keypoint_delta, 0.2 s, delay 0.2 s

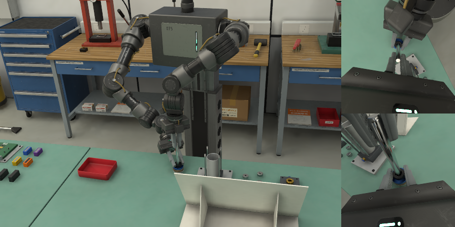R -26 976 1372, 31 50 -81, -93 0 -36, 30. L -27 877 1373, 0 100 0, 91 0 42, 13. Camera 1018, -3 47 88, 100 6 0

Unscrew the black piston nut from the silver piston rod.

R500499500473501490528500511 L501499501486500476512500524
